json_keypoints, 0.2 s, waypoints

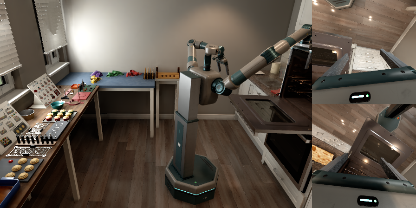R 522 -500 621, 0 0 -100, 0 100 0, 128. L 479 271 356, 33 -1 -94, 1 100 -1, 126. Base. Camera -1117 -1617 1057, 35 84 -42, 92 -39 1
{"right": {"points": [522.5, -500.4, 740.9, 522.3, -574.3, 620.8, 522.3, -426.3, 621.0]}, "left": {"points": [439.5, 271.8, 469.6, 479.4, 344.1, 355.9, 478.4, 197.8, 356.6]}, "base": [0.0, 0.0, 0.000]}

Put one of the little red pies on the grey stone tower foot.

{"right": {"points": [520.1, -502.8, 740.0, 519.9, -576.9, 620.1, 520.6, -428.9, 620.0]}, "left": {"points": [439.6, 271.8, 469.6, 479.5, 344.1, 355.9, 478.5, 197.8, 356.6]}}
